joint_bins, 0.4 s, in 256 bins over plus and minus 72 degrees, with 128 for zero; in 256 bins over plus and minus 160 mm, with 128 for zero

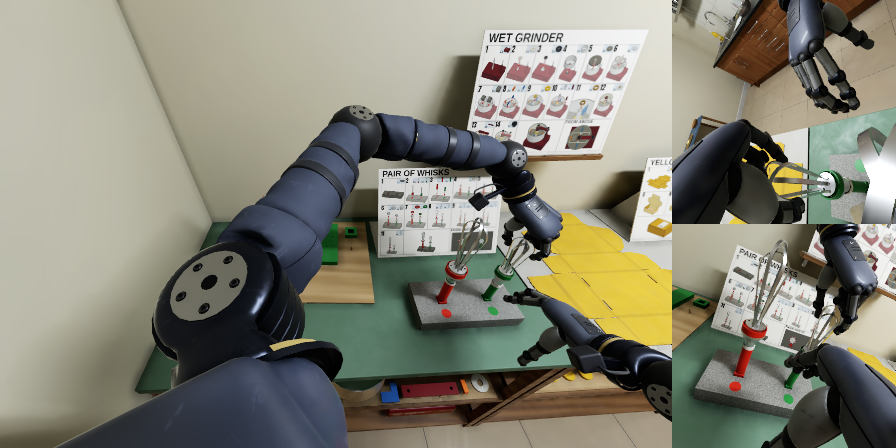R joints 61 21 -74 94 -117 44 -159, 520 110 189, -8 36 -93, 62 75 24, 96, tips 15 -12 123, 21 106 124, 4 106 125, -13 107 122, -28 104 102. L joints 101 42 -113 72 134 -48 -76, 654 216 249, 27 3 -96, -13 99 -1, 26, tips 15 -18 124, 15 -73 125, 6 -45 61, -10 -43 56, -22 -42 51. Torso joints 741. Base. Head 61 42. Camera 88 73 680, 36 65 -67, 88 -48 0

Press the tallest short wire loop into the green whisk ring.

128 129 128 130 127 128 129 255 128 128 128 128 128 128 128 128 128 128 128 128 128 128 128 132 129 129 130 127 125 131 29 128 128 128 128 128 128 128 128 128 128 128 128 128 128 128 128 128 128 128 128 128
